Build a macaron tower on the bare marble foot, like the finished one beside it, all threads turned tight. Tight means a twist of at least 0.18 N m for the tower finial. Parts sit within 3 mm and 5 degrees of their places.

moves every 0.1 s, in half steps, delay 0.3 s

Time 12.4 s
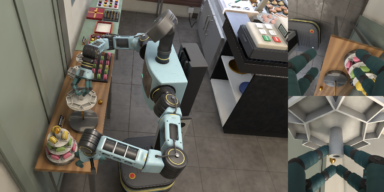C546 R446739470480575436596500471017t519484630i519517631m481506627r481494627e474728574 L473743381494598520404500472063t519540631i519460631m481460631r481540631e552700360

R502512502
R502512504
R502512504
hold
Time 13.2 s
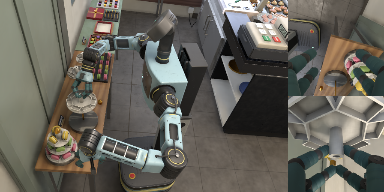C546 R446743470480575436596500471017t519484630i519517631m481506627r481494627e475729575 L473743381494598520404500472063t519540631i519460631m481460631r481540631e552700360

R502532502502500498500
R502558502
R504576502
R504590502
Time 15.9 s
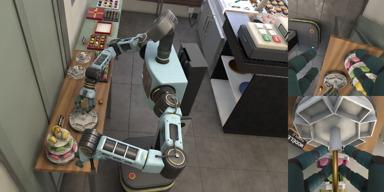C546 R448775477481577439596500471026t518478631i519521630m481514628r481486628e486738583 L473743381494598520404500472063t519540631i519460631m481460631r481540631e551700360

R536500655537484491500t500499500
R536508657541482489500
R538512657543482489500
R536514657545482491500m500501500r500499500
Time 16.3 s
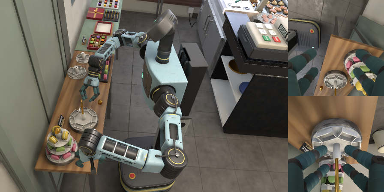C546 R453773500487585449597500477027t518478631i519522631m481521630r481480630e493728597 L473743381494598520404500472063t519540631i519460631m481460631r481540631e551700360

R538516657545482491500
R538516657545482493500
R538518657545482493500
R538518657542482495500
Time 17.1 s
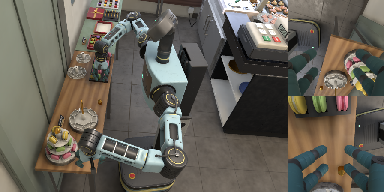C546 R464779551499600491600500496028t518478631i519522631m481522631r481478631e514705612 L473743381494598520404500472063t519540631i519460631m481460631r481540631e551700360

R512536549
R506528523
hold
hold
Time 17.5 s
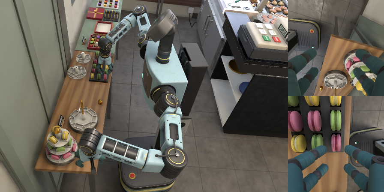C546 R468783567500600500600500499028t518478631i519522631m481522631r481478631e520697613 L473743381494598520404500472063t519540631i519460631m481460631r481540631e551700360

hold
R504500500
hold
R502512500t500502500i500498500m500498500r500502500
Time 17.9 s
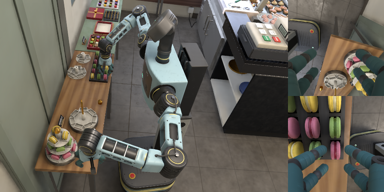C546 R468785568500600501600500499028t518478631i519522631m481522631r481478631e520697613 L473743381494598520404500472063t519540631i519460631m481460631r481540631e551700360

R498532498498500500500t500506499i500491498m500491498r500509498
R498548498t500502500i500497500m500497500r500503500
R498554498t500507498i500490497m500489497r500510497
R500542500t500498500i500503501m500503501r500497501
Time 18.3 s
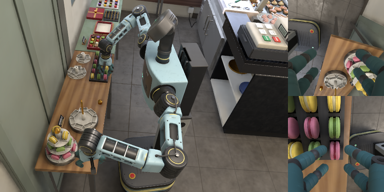C546 R468787568500600500600500499024t518479631i519520630m481520631r481480630e520698613 L473743381494598520404500472063t519540631i519460631m481460631r481540631e551700360

R502526500t500498501
Ri500506502m500506502r500494502
Rm500504501
Rm500502500
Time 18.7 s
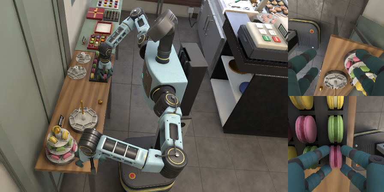C546 R468794567500600500600500499020t518481630i519517630m481517630r481482630e517702613 L473743381494598520404500472063t519540631i519460631m481460631r481540631e551700360

Rr500499500
hold
Rr500501500
Rm500499500
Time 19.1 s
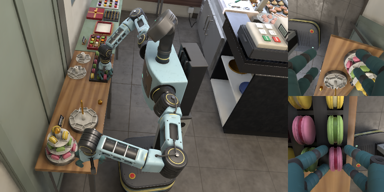C546 R468795567500600500600500499025t518480631i519520631m481521631r481479631e517702613 L473743381494598520404500472063t519540631i519460631m481460631r481540631e551700360

R502498498
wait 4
R500498500t500506500i500495500m500496500r500505500
hold
R500496500t500506500i500495500m500496500r500505500
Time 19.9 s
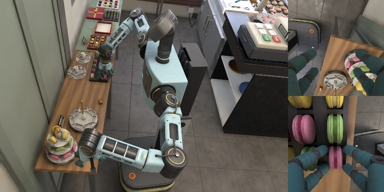C546 R468795567500600500600500499025t518480631i519521631m481520631r481480631e517702613 L473743381494598520404500472063t519540631i519460631m481460631r481540631e551700360

R502496500t500500499i500500499m500496501r500505500
R502492500t500502499i500498499m500499500r500501500
R502488500t500505498i500493498m500496498r500504498
R502474500m500496498
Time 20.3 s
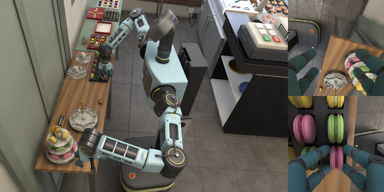C546 R468795567500600500600500499019t518484632i519519632m481517631r481484631e517702613 L473743381494598520404500472063t519540631i519460631m481460631r481540631e551700360

R500456496t500504499
R494438479i500494498
R486428455
R472430418500496500500
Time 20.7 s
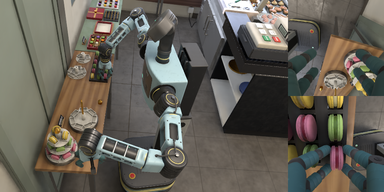C546 R468791567500600500600500499018t518484631i519518631m481516631r481485631e518701613 L473743381494598520404500472063t519540631i519460631m481460631r481540631e551700360

R457436384500492500500
R443448359500486500500e384608451
R432458348500482500500
R422468343500478500500
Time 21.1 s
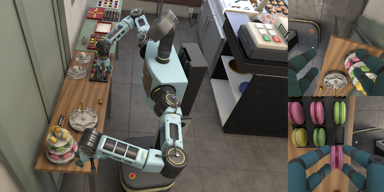C546 R464780556500600500600500501018t518484631i519518631m481516631r481485631e513706612 L473743381494598520404500472063t519540631i519460631m481460631r481540631e551700360

R416478343500476500500
R412486345500476502500
R410492346498478502500
R410496348498478502500
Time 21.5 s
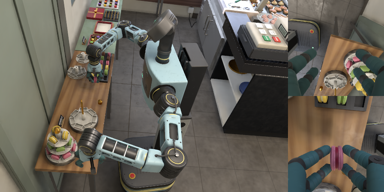C546 R452774532501600500599499512018t518484631i519518631m481516631r481485631e491723597 L473743381494598520404500472063t519540631i519460631m481460631r481540631e551700360

R412500349498478502500
R416504347500478502500
R422508343500478504500
R440512339498480504500
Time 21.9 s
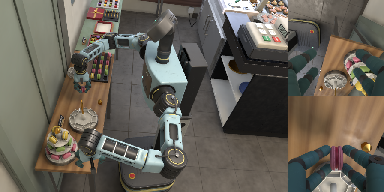C546 R437773507502600500597498524018t518484631i519518631m481516631r481485631e474728573 L473743381494598520404500472063t519540631i519460631m481460631r481540631e551701360

R462518341498482504500
R495522359498488504500
R521526387498492504500
R539528433
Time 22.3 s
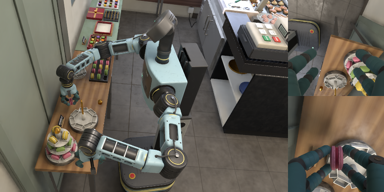C546 R426775481502600501594498535018t518484631i519518631m481516631r481485631e466726545 L473743381494598520404500472063t519540631i519460631m481460631r481540631e552701360

R546526472
R537518495
hold
hold
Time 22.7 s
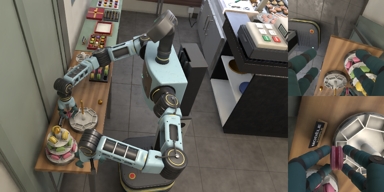C546 R430779466501600501592499539018t518484631i519518631m481516631r481485631e468726533 L473743381494598520404500472063t519540631i519460631m481460631r481540631e552701360

hold
R502500502
hold
hold
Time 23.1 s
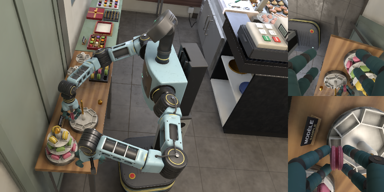C546 R433780466500600500592500539018t518484631i519518631m481516631r481485631e468727534 L473743381494598520404500472063t519540631i519460631m481460631r481540631e551701360

hold
R502498504
hold
R502498504
hold
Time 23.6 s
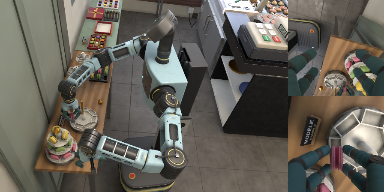C546 R433781466500600500592500539018t518484631i519518631m481516631r481485631e468727534 L473743381494598520404500472063t519540631i519460631m481460631r481540631e552701360

hold
R500512504
R500526504
R500534502500498500500
R500534502
R502528502
R502522502500500502500
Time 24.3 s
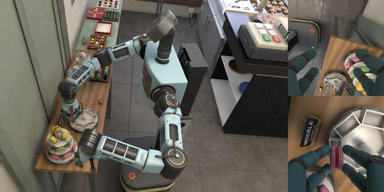C546 R432783466500600500592500539018t518484631i519518631m481516631r481485631e469729534 L473743381494598520404500472063t519540631i519460631m481460631r481540631e551701360

R502512504500506502500
R500504506500510502500
R499500508
hold
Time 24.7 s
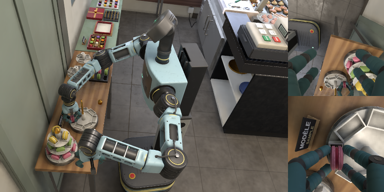C546 R432788466500600500592500539018t518484631i519518631m481516631r481485631e469730534 L473743381494598520404500472063t519540631i519460631m481460631r481540631e551701360

hold
hold
hold
Rt500503500i500496499m500497499r500502500
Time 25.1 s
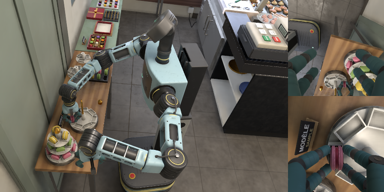C546 R432788467500600500594500535018t518484631i519518631m481516631r481485631e469730534 L473743381494598520404500472063t519540631i519460631m481460631r481540631e551701360

R502496502t500501500i500499500m500499500r500501500
Rt500499500i500501500m500501500r500499500
R500492502t500497500i500503500m500504500r500497500
R500474500i500503500
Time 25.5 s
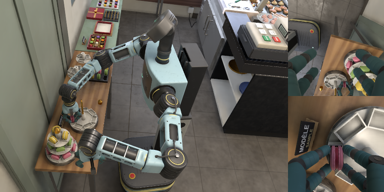C546 R432788467500600500594500535018t518484632i519518631m481516631r481485631e469730534 L473743381494598520404500472063t519540631i519460631m481460631r481540631e551701360

R496454500
R486444495t500498500i500500499m500501500r500498500
R474446498i500499500r500498500
R467460517
